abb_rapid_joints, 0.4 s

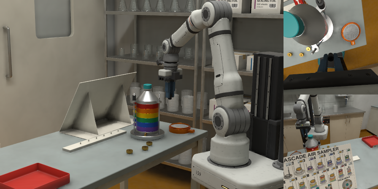R joints 95 12 109 1 60 -14, 25 -456 207, 1 0 -100, -99 -15 -1, 16. Torso joints 430. Base. Camera 1144 1181 621, -50 -84 -20, -86 51 0
MoveAbsJ [94.6,11.7,108.6,0.6,59.6,-13.8], vmax, fine, tool0;
g_MoveTo 15.8;
Set_torso [429.7];
Set_base [0.0,0.0,0.0];

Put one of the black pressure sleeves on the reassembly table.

MoveAbsJ [101.1,18.4,116.6,0.3,45.0,-1.7], vmax, fine, tool0;
g_MoveTo 9.1;
